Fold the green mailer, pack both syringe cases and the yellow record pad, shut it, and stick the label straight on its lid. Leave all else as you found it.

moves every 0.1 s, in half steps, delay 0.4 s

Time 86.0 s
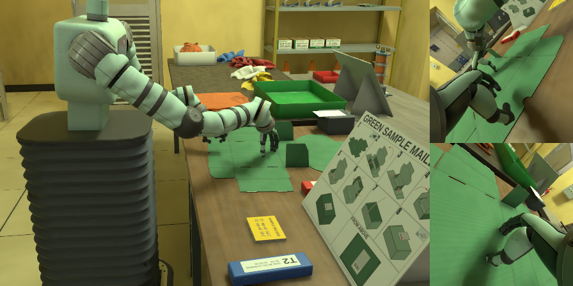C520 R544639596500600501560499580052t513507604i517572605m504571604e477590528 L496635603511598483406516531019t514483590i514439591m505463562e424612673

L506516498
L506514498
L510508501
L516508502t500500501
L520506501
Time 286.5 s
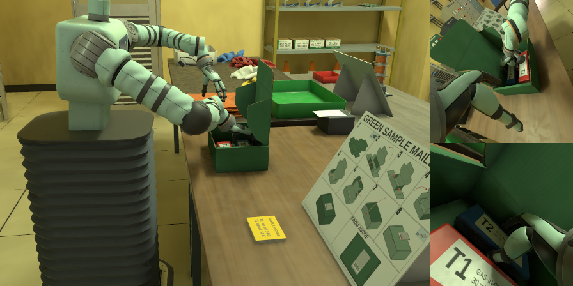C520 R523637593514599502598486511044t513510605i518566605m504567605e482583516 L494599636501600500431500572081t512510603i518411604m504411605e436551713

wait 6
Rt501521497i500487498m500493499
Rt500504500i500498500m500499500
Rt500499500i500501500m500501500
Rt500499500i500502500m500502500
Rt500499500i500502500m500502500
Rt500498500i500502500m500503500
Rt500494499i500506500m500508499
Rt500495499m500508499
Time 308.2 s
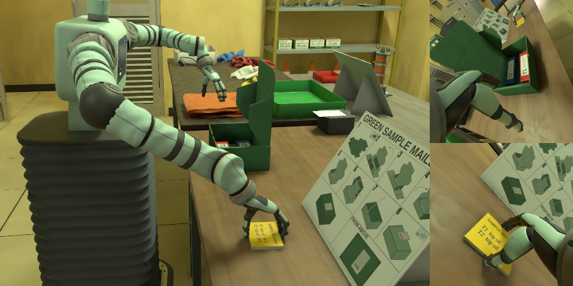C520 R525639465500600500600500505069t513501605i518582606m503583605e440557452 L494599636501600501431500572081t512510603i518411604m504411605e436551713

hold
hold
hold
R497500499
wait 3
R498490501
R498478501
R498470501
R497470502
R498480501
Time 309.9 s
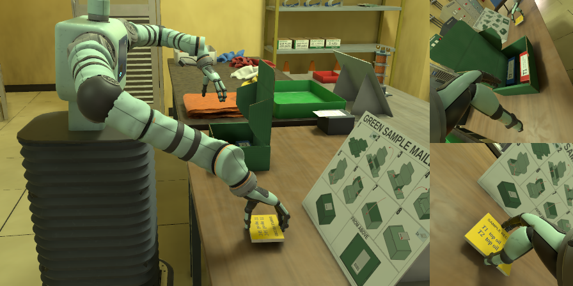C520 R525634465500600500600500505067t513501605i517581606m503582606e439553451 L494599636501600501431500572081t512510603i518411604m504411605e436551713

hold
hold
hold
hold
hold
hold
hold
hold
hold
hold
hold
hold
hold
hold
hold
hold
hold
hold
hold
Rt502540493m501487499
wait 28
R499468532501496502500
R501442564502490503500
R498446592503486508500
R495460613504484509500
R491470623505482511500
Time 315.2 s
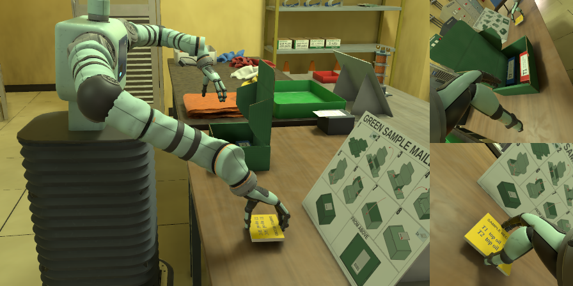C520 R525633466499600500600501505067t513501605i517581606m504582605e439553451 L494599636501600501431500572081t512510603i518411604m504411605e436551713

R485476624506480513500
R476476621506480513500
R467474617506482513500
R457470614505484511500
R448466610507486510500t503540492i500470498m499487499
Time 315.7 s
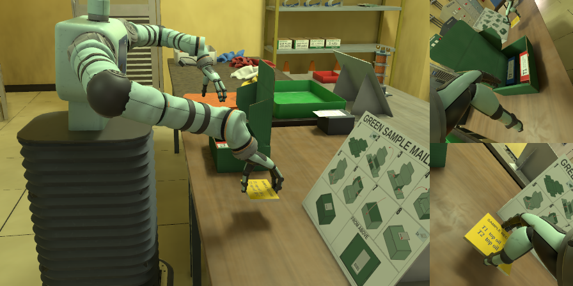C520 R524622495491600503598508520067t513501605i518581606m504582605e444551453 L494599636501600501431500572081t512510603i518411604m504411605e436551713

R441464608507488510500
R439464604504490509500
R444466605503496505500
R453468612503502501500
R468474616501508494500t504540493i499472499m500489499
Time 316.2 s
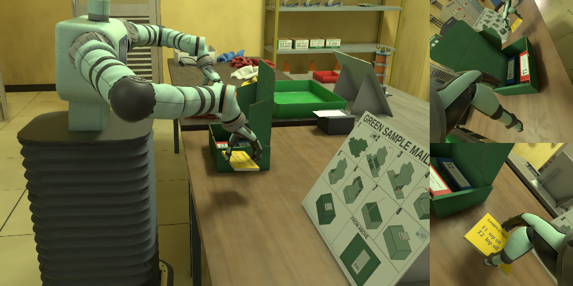C520 R514616524481598505593516534067t513501605i518581606m503582605e454555457 L495599636501600501431500572081t512510603i518411604m504411605e436551713

R483480621498514489500
R499488623495520484500
R513498623492524481500
R528510616491524479500t502539494i499473499m500489500
R538524602491522479500
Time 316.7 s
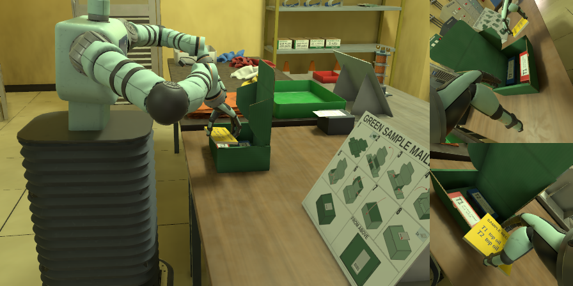C520 R501607558480598506593516534067t513501604i518580605m503581605e470560471 L494599636501600501431500572081t512510603i518411604m504411605e436551713

R543544565495514484500
R544560527498506494500
R534570504501502497500
R522570497
R511558495
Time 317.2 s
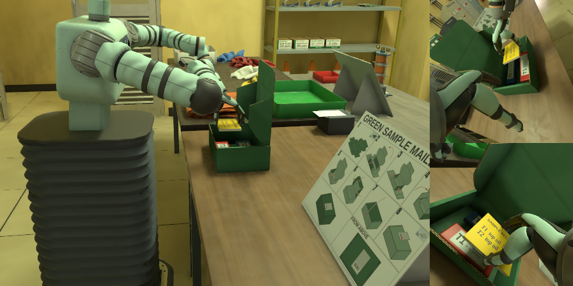C520 R507610587497600501599503515067t514501604i518581605m503581605e489566508 L495599636501600501431500572081t512510603i518411604m504411605e436551713

R504544495
R499526496
R499510496
R499502496
R498500497
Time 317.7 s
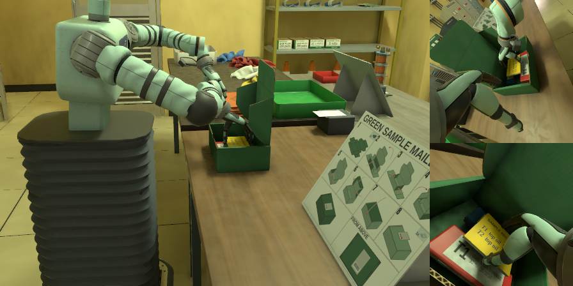C520 R515629592500600500599500512067t514501604i517581605m503581605e486576514 L494599636501600501431500572081t512510603i518411604m504411605e436551713

hold
hold
Rt501539493i500472499
hold
R499496496
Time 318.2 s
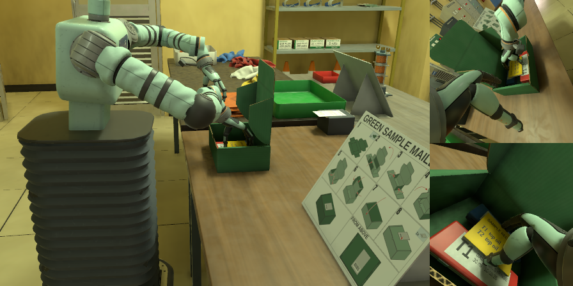C520 R515632591500600500599500512067t514501604i517581605m503581605e485578514 L494599636501600500431500572081t512510603i518411604m504411605e436551713

R498496494
hold
hold
hold
hold
hold
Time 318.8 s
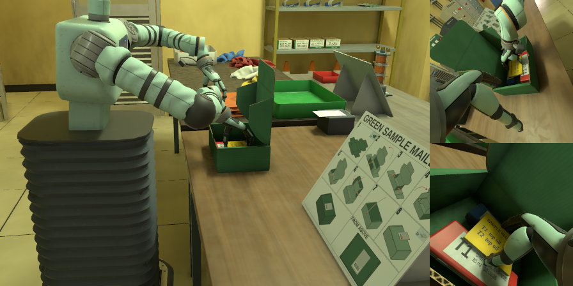C520 R515632591500600500599500512067t512501604i518580605m503582605e485578514 L494599636501600500431500572081t512510603i518411604m504411605e436551713

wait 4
Rt501524499i499483501m500493500 L514466474489488498500
Rt500504500i500497500m500499500 L532436450476476496500t500493501i500507501m500503500
Rt500499500i500501500m500501500 L541422438470470494500t500487501i500512501m500509500
Rt500499500i500501500m500501500 L545414433467464490500t500485501i500515501m500513500
R499496498t500498500i500501501m500502500 L548408435467462490500t500487500i500513500m500512500
Rt500498500i500502500m500503500 L556408442468460492500t500488500i500512500m500512500
Rt500493500i500506499m500506500 L565408453476458496500t500487500i500512500m500512500
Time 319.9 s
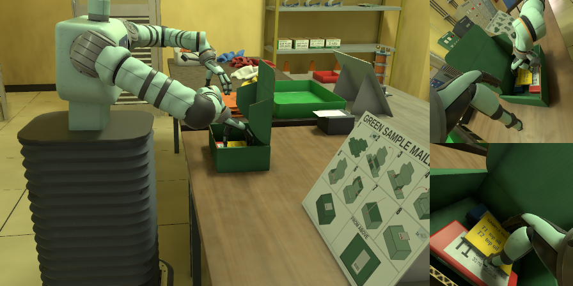C520 R515632591500600500599500512069t512500604i518582605m503583605e485578514 L499590629503599489422509562081t512507604i518415605m504412605e440552711

R496492498i500505499m500504500 L574410464482458502500t500493500i500505500m500512500
R493466497t500496500i500502500m500501500e509480499 L583412470488456510500t500495500i500505500m500507500
R489438498t501500500i500498501m500498500e515468497 L586420475495456518500t500497500i500503500m500505500
R481422496e516466495 L575448483498462518500m500501500
R471414492e515464493 L557476489498470516500t501486497i500510498m500505499
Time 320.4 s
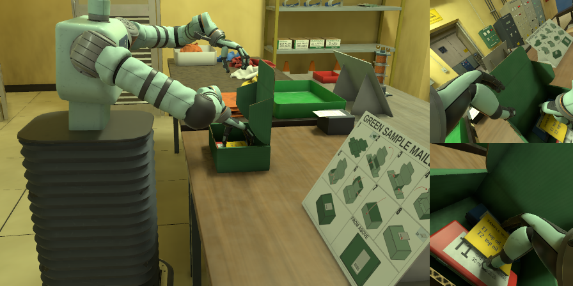C520 R515631591500600500599500512080t512494604i518587605m503587605e485578514 L517565613517593467406525524041t512487605i518435605m504431605e457552701

R469414482503494505500e512458475 L533492495498482508500t500497500i500502500m500501500
R474416467507486510500t500502501i500498500m500497500e504456447 L510498501t500502500i500499500m500501500
R479420438509474518500t500504501i500496500m500495500e487458406 Lt500506501
R483422411514468522500i500496500m500495500 L497498499
R481426398514478515500t500504500i500496500m500495500
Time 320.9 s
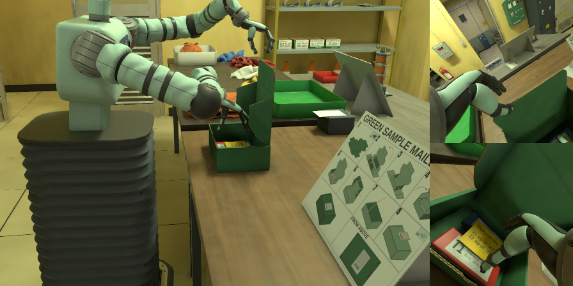C520 R511613590500600501599500513080t513492604i518586605m503586605e488570512 L537551608513593467401511490024t513478604i518443605m504439605e474539684

R483428394508492505500t500503499i500496500
R502434396497500499500t500503500
R524438398489506498500t500508501i500495501m500496500
R544442402482506502500t500501500i499500500m500499500
R554448410480504506500i500501500
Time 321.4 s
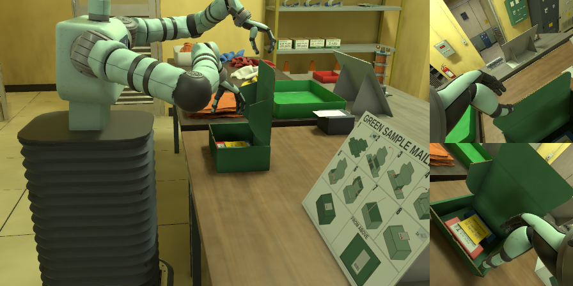C520 R505592569487599510594509533070t513497605i518581606m503580605e482558485 L537552608514593467401511489030t513482604i518439605m504439605e475538683

R549458425484502505500e483470485
R536468441489500505500e490486492
R517480467
R503492491
hold
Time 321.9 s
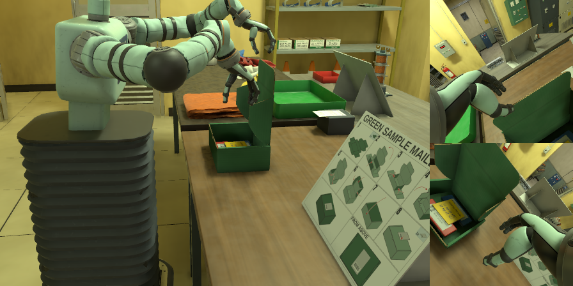C520 R515577542486599499595514529064t513501605i518578606m503578605e470542468 L537552608514593467401511489030t513482604i518439605m504439605e475538683

hold
R497498502498500501500
hold
R498496501 L498510501t500499500
L496530501t501491498i500505499m500502499
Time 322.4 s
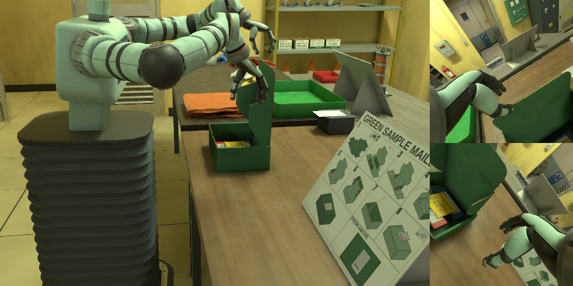C520 R518574535484599496594517528065t513500605i518579606m503578605e468540466 L537552608514593467401511489030t513482604i518439605m504439605e475538683

L494542502t500498500i500501500m500502500
L494546502t500496500i500504500m500504500
L496534501i500503501
L497514499m500504501
Lt500497500i500504500m500504500
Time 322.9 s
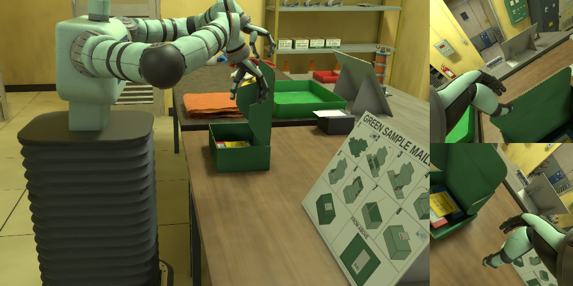C520 R518574535483598495594518528065t513500605i518579606m503578605e468539466 L537557608514593467401511489025t513478604i518441605m504440604e475540683

Li500506500m500504500
Lt500497500i500506500m500505500
Lt499497500i500505500m500505500
Lt499497500i500506500m500505500
Lt500497501i500506500m500505500
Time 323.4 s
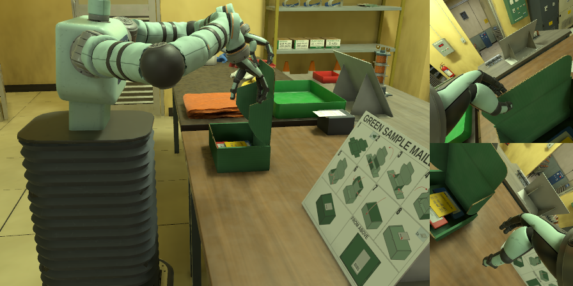C520 R518574536483598495594518528065t513500605i518579606m503578605e468539466 L537563608514593467401511489018t513476604i518446605m504445605e474545684

Lt500497500i500506500m500505500
Lt500496500i500505499m500505500
Lt500495500m500505500
Lt500497500m500502500
Lt502486495i499511496m500504498
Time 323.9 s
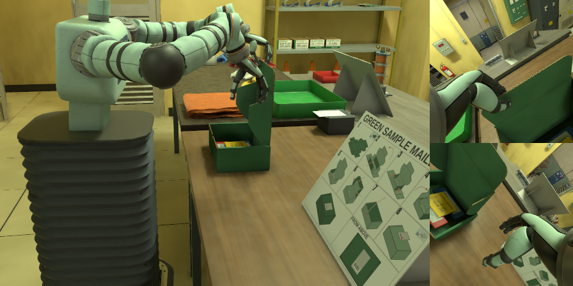C520 R518574536483598495594518528065t513500605i518579606m503578605e468539466 L537563608514593467401511489006t513472605i518454606m504452605e474545684

Lt503473486i497520490m500507494
Lt505466480i496525486m500510493
hold
Lt505467480i496526485m502511494
hold
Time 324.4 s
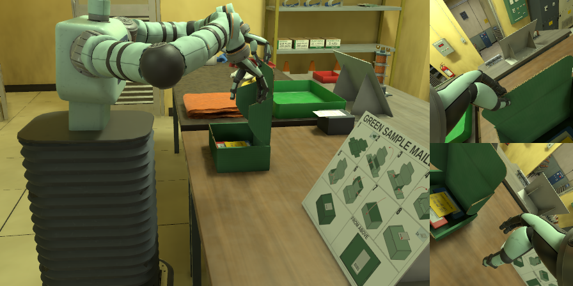C520 R518574536483598495594518528065t513500605i518579606m503578605e468539466 L537563608514593467401511489000t513468605i519457606m504457605e474545684

L497498502
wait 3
L484500501499500496500
L461502499501500487500
L447504496504500481500
L442506495503500479500
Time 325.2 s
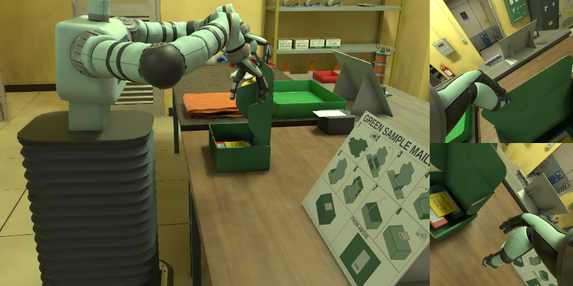C520 R518574535483598495594518528065t513500605i518579606m503578605e468539466 L537563608514593467401511489000t513467604i518458605m502458604e474545684

R508490523499504506500m500501500 L445510496504500473500
R525476565496510519500 L449516495504500466500
R538468592492514529500t500499500i500501500m500502500 L458520498504500462500
R541466600492514532500 L471522500504502462500
R538464599494514530500t500498500i500502500 L481524500505500461500t504467480i497526484
